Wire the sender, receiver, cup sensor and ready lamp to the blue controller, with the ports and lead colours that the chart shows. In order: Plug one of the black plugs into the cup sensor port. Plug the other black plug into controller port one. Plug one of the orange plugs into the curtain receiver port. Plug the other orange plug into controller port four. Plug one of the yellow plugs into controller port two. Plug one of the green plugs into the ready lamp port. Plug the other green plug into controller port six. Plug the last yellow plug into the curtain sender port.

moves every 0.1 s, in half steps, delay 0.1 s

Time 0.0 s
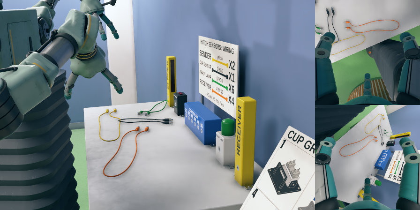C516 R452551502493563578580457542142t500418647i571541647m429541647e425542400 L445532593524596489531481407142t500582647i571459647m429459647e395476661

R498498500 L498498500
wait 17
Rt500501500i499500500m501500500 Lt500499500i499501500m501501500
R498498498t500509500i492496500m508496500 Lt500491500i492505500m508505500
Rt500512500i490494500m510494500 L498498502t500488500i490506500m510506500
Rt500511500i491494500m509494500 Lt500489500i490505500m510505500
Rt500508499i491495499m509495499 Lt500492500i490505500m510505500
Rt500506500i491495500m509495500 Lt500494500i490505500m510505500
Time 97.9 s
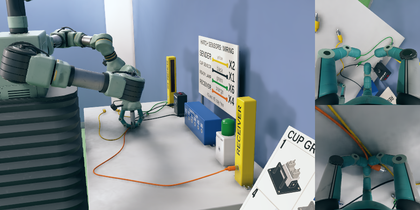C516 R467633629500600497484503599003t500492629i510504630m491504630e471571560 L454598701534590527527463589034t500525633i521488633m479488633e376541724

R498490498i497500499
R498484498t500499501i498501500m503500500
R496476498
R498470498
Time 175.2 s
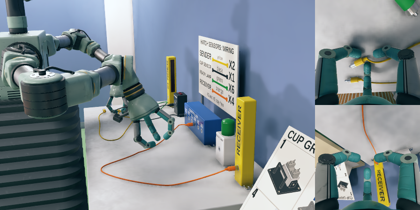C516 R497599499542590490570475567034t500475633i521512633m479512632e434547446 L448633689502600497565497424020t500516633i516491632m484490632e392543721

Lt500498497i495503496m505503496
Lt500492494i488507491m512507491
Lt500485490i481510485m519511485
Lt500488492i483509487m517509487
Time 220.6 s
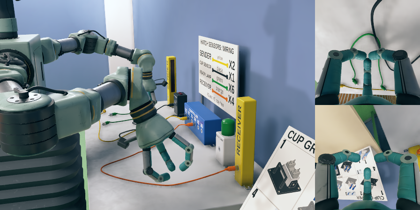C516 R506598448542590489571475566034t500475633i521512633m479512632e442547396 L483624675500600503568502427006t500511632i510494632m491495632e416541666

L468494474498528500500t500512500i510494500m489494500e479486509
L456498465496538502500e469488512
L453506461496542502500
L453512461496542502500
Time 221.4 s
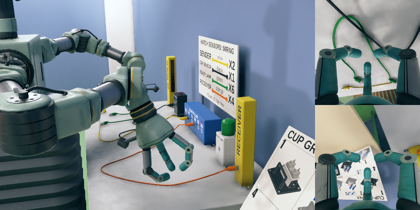C516 R506598448542590489571475566034t500475633i521512633m479512632e442547396 L471628665500600500537500407030t500523632i520489632m480489632e407540670

L496532498
L498524500
L498518500
hold
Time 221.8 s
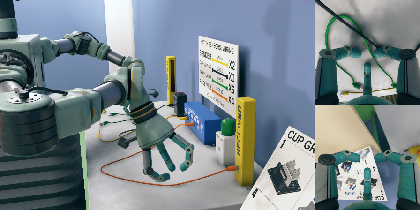C516 R506598448542590489571475566034t500475633i521512633m479512632e442547396 L471633665499600500536500407030t500523632i520489632m480489632e408542669

hold
hold
Lt500496500i497502500m503502500
Lt500495500i496502500m504502500
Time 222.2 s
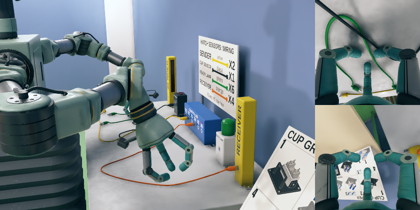C516 R506598448542590489571475566034t500475633i521512633m479512632e442547396 L471633665500600500537500407029t500523632i519489632m480489632e408543669

L498500500500500500500i496502500m504502500
Lt500496500i496502500m504502500
Li496502500m504502500
Lt500497500i496502500m504502500
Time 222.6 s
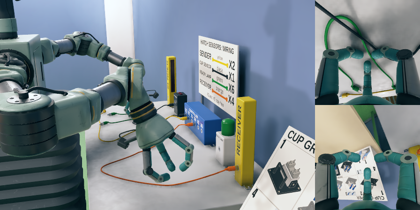C516 R506598448542590489571475566034t500475633i521512633m479512632e442547396 L471633665500600500536500407018t500518632i514491632m485491632e408543669

Lt500497500i496503500m504502500
Lt500496500i496503500m504502500
Lm504502500
Lt500496500
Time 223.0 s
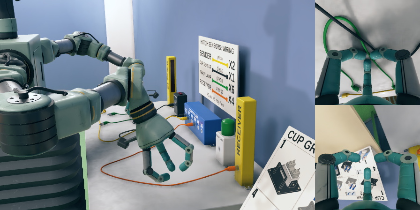C516 R506598448542590489571475566034t500475633i521512633m479512632e442547396 L471633665500600500536500407009t500514632i510494632m490494632e408543669

Lt500496500
Lt500501500
Lt500498499i495503497m505503497
Lt500495497i491505494m509505494
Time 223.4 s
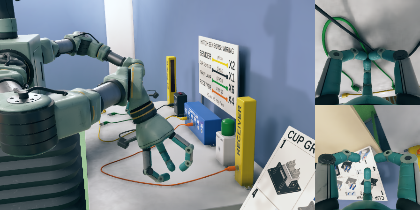C516 R506598448542590489571475566034t500475633i521512633m479512632e442547396 L471633665500600500537500407005t500512631i508495632m492495632e408543669

Lt500494497i490505493m509506493
Lt500496498i493503496m506503496
Lt500497499i495502497m504503497
Li495502498m504502498
Lt500498499i496501498
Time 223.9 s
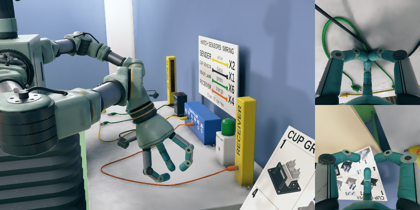C516 R506598448542590489571475566034t500475633i521512633m479512632e442547396 L471633665499600500537500407000t500511631i506497631m494497632e408543669

Lm503502498
Lt500499500i497501499m502501499
Li498500499
Li498500500m501500499
L498500500500494500500t500500501i499500500m501500500
L498500500500486500500
L498500500500474500500m501500500
L498500500500462500500m501500500
L498500500500450500500i499499500
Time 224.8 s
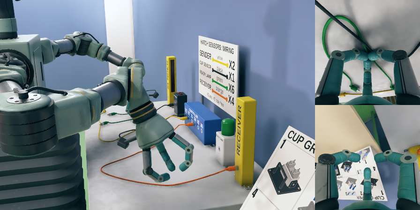C516 R506598448542590489571475566034t500475633i521512633m479512632e442547396 L471633665499600500544500410001t500510632i507497632m494496632e408543669

L498500500500442500500
L498500500500442500500m500501500
L498500500502448500500i499500500
L498500500502462500500
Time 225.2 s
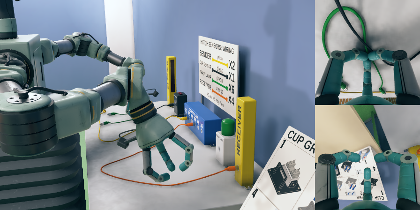C516 R506598448542590489571475566034t500475633i521512633m479512632e442547396 L471633665500600499570500428001t500510632i507497632m494496632e408544670

hold
hold
hold
hold
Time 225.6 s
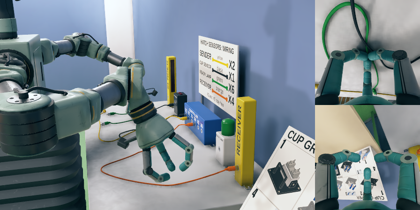C516 R506598448542590489571475566034t500475633i521512633m479512632e442547396 L471633665500600500578500437001t500510632i507497632m494496632e408544670

hold
hold
hold
hold
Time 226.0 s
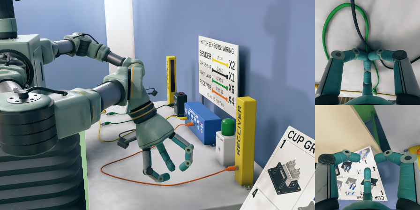C516 R506598448542590489571475566034t500475633i521512633m479512632e442547396 L471633665500600500578500437001t500510632i507497632m494496632e408544670

L500500498 B500501500
L500500494 B500503500
L501500490 B500505500
L501500488 B500506500
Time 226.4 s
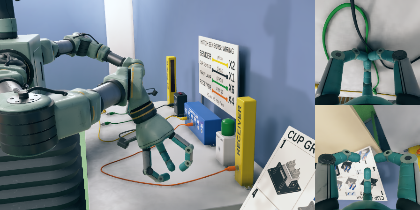C516 R506599449542590489571475566034t500475633i521512633m479512632e442547397 L471633665499600500578501438001t500510632i507497632m494496632e408544670

L501500486 B500507500
L503500484 B500508500
L503500480 B500509500
L504500476 B500510501
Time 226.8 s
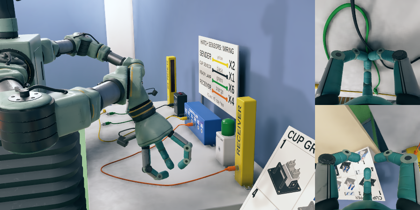C516 R505598452542590489571475566034t500475633i521512633m479512632e441547400 L471633665500600500578500437001t500511632i507497632m493496633e408544673

L504500474 B500511501
L504502472 B500513501
L504502470m501500500 B500514500
L504502468 B500515500
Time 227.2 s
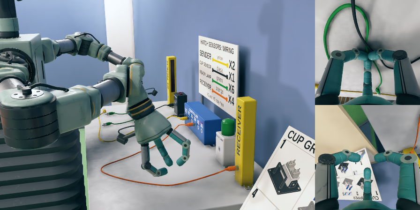C516 R504599457542590489571475566034t500475633i521512633m479512632e441547405 L471633666500600500578500438001t500511632i507497632m493497633e408544678

L504500466 B500515500
L504500464 B500516501
L505500462e523496492 B501516501
L507502460e527496490 B501517500
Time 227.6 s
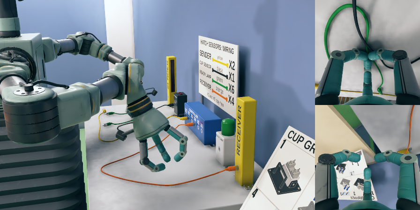C516 R503598463542590489571475566034t500475633i521512633m479512632e440547411 L471633666500600500578500438001t500511632i507497632m493497633e409544683

L507502458 B500518500
L507502458 B500518500
L507500458 B500518501
L507500458 B500518500
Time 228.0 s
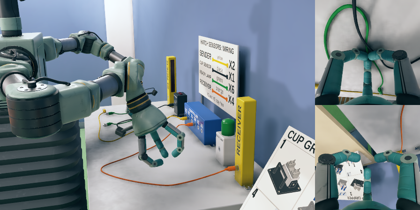C516 R502598470542590489570475566034t500475633i521512633m479512632e438547418 L471633666500600500578500438001t500511632i507497632m493497633e412543688

L507502456 B500519500
L505502456 B500519500
L507502456 B500519501
L507500458 B500518501
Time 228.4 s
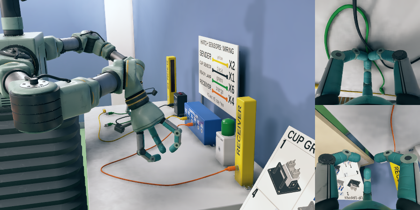C516 R501598478542590490570475566034t500475633i521512633m479512632e437547425 L471633666500600500578500438001t500511632i507497632m493497633e413543694

L505500458 B501518501
L505500460 B500517500
L507502460 B500517500
L507500462 B500516500
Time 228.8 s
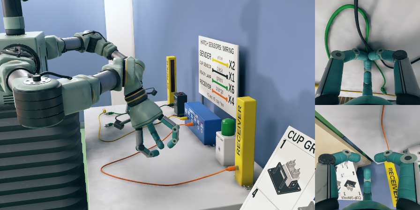C516 R499598485542590490570475566034t500475633i521512633m479512632e436547432 L471633667500600500578501438001t500511632i507497632m493496633e416544699

L505502462 B501516501
L504502466 B500515501
L504502468 B500514500
L504500470 B500512500
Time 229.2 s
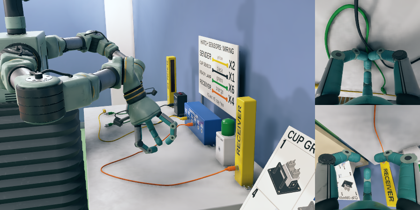C516 R499599491542590490570475567034t500475633i521512633m479512632e435547437 L471633667500600500579500438001t500511632i507497632m493497633e417544702

L502500472 B500511500
L504500472 B500511500
L502500476 B500510500
L502502478 B500509500
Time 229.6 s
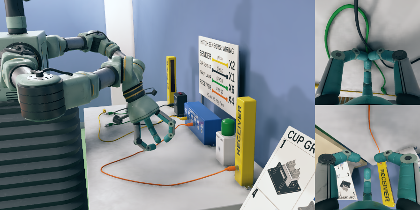C516 R497598495542590490570475567034t500475633i521512633m479512632e434547443 L471633667500600500579500438001t500510632i507497632m493496633e420544705

L501500482 B500507500
L499500484 B500506500
L499500488 B500504501
L499502490 B500503500
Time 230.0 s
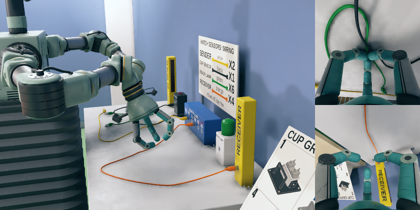C516 R497598498542590490570475567034t500475633i521512633m479512632e433547445 L471633667500600500579500438001t500511632i507497632m493496633e421545707

hold
hold
L498500496
hold
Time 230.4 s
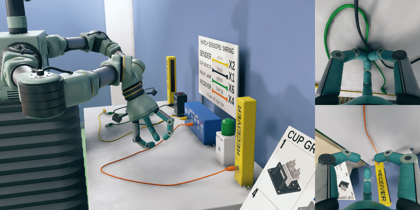C516 R497598498542590490570475567034t500475633i521512633m479512632e433547446 L471633666500600500579500438001t500510632i507497632m494496633e421545707

hold
hold
R495498510t500503500i498499500m502499500 L498498500
R489498521t500502499i497499499m502499499
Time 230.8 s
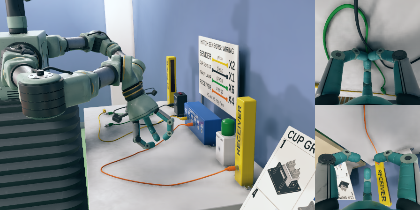C516 R497598498542590490570475567033t500475633i521512633m479512632e433547446 L471633666499600500579501438001t500510632i507497632m494496633e421545707

R479502549t500506497i493496496m507496496
R467504576502502500500t500501499i498499499m502499499
R454506611506506502500t500504499i495497498m505497498
R445508633510512505500t500499501i500500501m499501501
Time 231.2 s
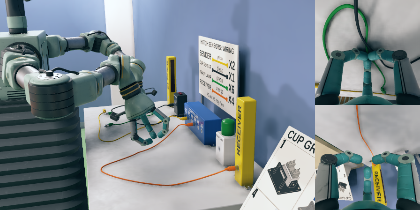C516 R493599509542590490571474566024t500479631i517510630m483510630e441549450 L471633666499600500579501438001t500510632i507497632m493496633e421545707

R440508646515516509500t500502499i496498499m504498499
R438508648519520511500t500499501i503502502m497502502
R438508648527524514500t500499501
R438508646531528514500i504502502m497502502
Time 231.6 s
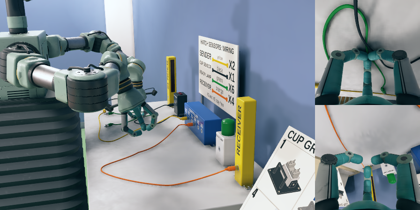C516 R483601533536593495579472555024t500479632i517510631m483510631e459549466 L471633666499600500579501438001t500510632i507497632m493496633e421545707

R438508644537530515500
R438510642537530513500
R438510642537530513500e558524614
R438512644533532510500
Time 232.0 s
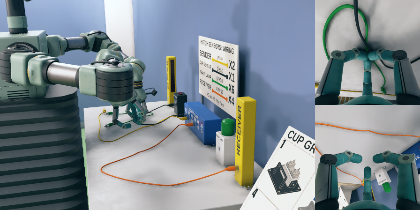C516 R474603558530595509588469535027t500479632i519511632m482511632e471549484 L471633666499600500579501438001t500510632i507497632m493496633e421545707

R438512644531534512500
R438512646527534512500
R438512646521534515500e533512659
R438512646513534517500e522508670
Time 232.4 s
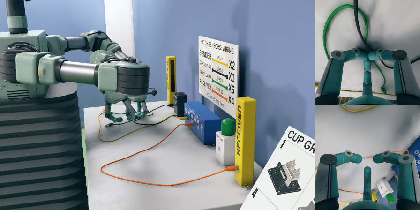C516 R464606582526595519595471512027t500479632i519511632m482511632e480551509 L471633666499600500579500438001t500510632i507497632m493496633e421545707

R438514646502536522500e510504675
R440514644494534526500e494496678
R440516644488534527500e480494675
R442518644484530527500e466500668
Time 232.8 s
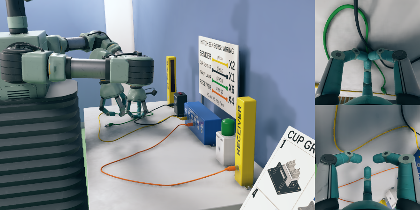C516 R454609607516598513599484493027t500479632i519511632m482511632e480550540 L471633666500600500579500438001t500511632i507497632m493496633e421544707

R440524642484528525500e455512657
R442528638489524521500
R448534623493518516500
R457536601497512510500
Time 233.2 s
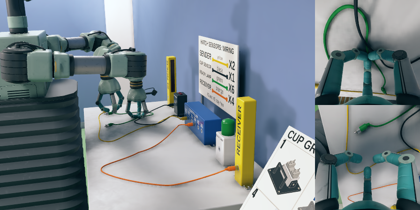C516 R445614630505600503598496479027t500479632i519511632m482511632e472552565 L471633666500600500579500438001t500511632i507497632m493496633e421544707

R469532568
R483524537
R493512514
hold
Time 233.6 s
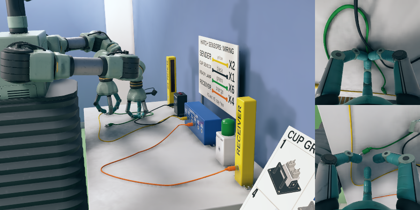C516 R441619640502600502597498476027t500479632i519511632m482511632e467556574 L471633666500600500579500438001t500511632i507497632m493496633e421544707

R498498500
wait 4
R500498496
R500498494e500510498
hold
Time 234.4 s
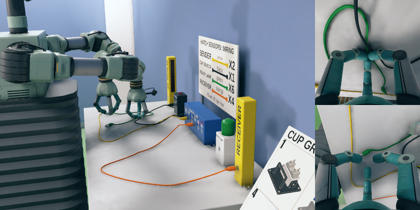C516 R441619640502600503597498476027t500479632i519511632m482511632e467556574 L471633666500600500579500438001t500511632i507497632m493496633e421544707

hold
hold
hold
R506508502500498500500t500502500i499499500m501499500
R511520509t500504499i496498498m504498498
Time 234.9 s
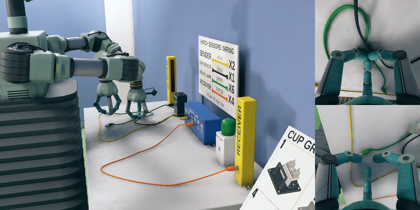C516 R441619640502600503597498477027t500479632i518511632m482511632e467557574 L471633666500600500579500438001t500511632i507497632m493496633e421545707

R515534511500496500500t500502500i499499500m501499500
R513542511t500503499i496498498m503498498
R510544507t500499501i500500501m499500501
R504542504
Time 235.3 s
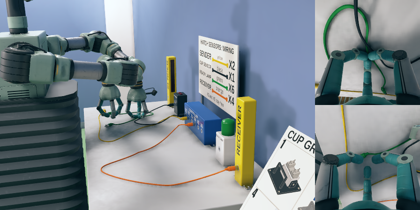C516 R444626642502600502598498478020t500482632i515509631m484509631e466562574 L471633666500600500579500438001t500511632i507497632m493496633e421545707

R500536500
R500530498i501501501
R498522498e492528499
R498516498
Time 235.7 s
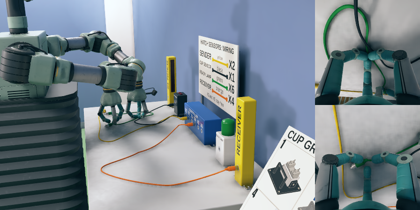C516 R444631642502600502598498478023t500481633i516510633m483509632e465567574 L471633666500600500579500438001t500511632i507497632m493496633e421545707

R498508498
R498506496
R498502496
hold
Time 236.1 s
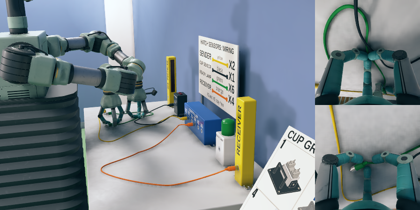C516 R444633642502600503598498478023t500481633i517510633m483509632e464569574 L471633666500600500579500438001t500511632i507497632m493496633e421545707

hold
Rt500504500i496498500m503498501
Rt500505500i496497500m504498501
Rt500505500i496497500m504498500
Rt500504500i496497500m505498500
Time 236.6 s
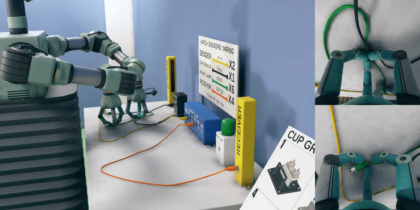C516 R444633642502600503598498478016t500484633i514508633m485508633e464569574 L471633666500600500579500438001t500511632i507497632m493496633e421545707

Rt500502498i496498497m504497497
Rt500507494i489494491m511493491
Rt500512490i485491486m517489485
R498490498t500513492i486492489
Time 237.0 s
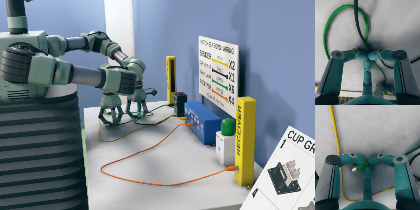C516 R444633642502600503598498478006t500488631i507504629m490507630e464569574 L471633666500600500579500438001t500511632i507497632m493496633e421545707

R498482498t500506498i494497497m509494495
R498474498t500502501i498500501m504498499
R498470498i499500501
R498466498m504497498
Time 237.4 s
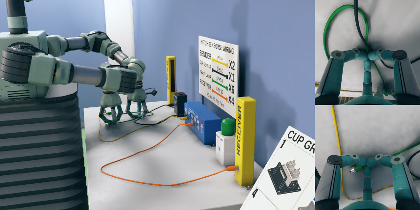C516 R444631642502600503598498478003t500489631i506503629m491506631e465566574 L471633666500600500579500438001t500511632i507497632m493496633e421545707

R498462498m503497498
R498462498t500502500i500500501m503497499
R498466498t500501500m502498499
R498476498
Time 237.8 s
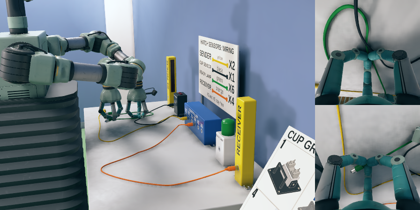C516 R444625642503600503598498478004t500489632i507504631m491507632e466562574 L471633666499600500579500438001t500511632i507497632m493496633e421545707

R496486496t500502499
hold
hold
Rt500501500
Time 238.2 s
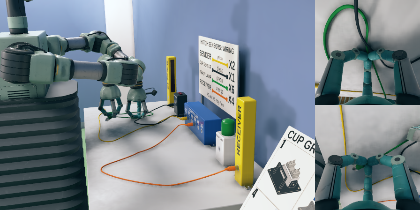C516 R444623642502600503598498478004t500490632i508504632m492507632e466560574 L471633666499600500579500438002t500511632i507497632m493496633e421545707

Ri499500500m500497500
hold
hold
hold
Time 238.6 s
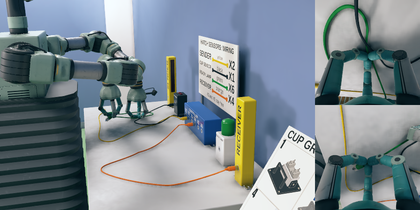C516 R444623642502600503598498478004t500490633i508504632m492507633e466560574 L471633666499600500579500438002t500511632i507497632m493496633e421545707

hold
R498496498
L498496500t500502500i501499500m498499499
L498494500t500507501i507495501m493496500
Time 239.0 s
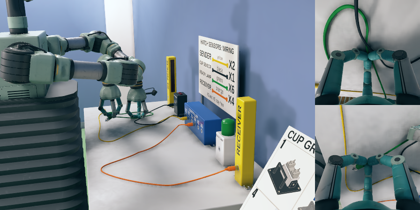C516 R444623642502600503598498478004t500490633i508504632m492507633e466560574 L471633666499600500579500438002t500511632i507497632m493496633e421545707

Ri500501500 L498492498t500510500i511493500m489493500
L500482498t500510500i511494500m490494500
R500498496 L498474498t500508500i507496500m493496500
R505496490500496500500 L496468502t500503500
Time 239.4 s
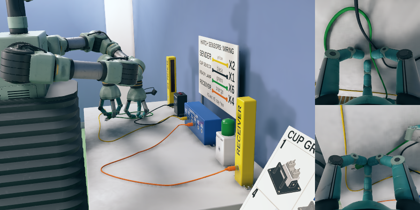C516 R444623642502600503598498478004t500490633i508505632m491506633e466560574 L471632667500600500579500438024t500521632i517490632m483490632e421543707

R511496485500492500500 L489468507500498500500
R520494475500486500500 L475456520500492498500t500499500
R526494468500482500500e516512467 L458444533502482496500
R533494458500478500500e521514457 L435438542505462490500
